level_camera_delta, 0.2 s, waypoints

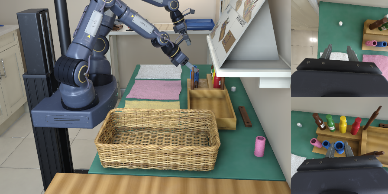R 215 495 1508, 72 69 11, 15 0 -99, 30. L 227 437 1817, 42 91 -5, -12 0 -99, 49. Base. Camera 611, -1 39 92, 100 4 0

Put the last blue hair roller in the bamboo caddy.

R515504507500500499497 L500500500 B500500500
